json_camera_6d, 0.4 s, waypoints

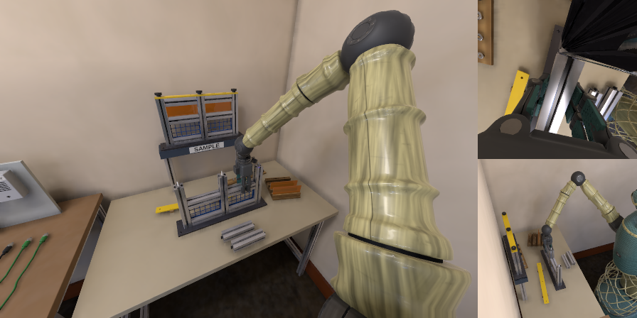R 24 139 817, 0 87 50, 41 45 -79, 38. Base. Head -31 30. Camera 678, 0 -87 -50
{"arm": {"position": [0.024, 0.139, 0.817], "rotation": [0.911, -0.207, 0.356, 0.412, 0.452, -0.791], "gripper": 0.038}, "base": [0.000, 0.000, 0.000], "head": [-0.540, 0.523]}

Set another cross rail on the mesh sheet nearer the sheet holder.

{"arm": {"position": [0.024, 0.142, 0.819], "rotation": [0.911, -0.205, 0.358, 0.412, 0.453, -0.791], "gripper": 0.054}, "base": [0.000, 0.000, 0.000], "head": [-0.539, 0.524]}
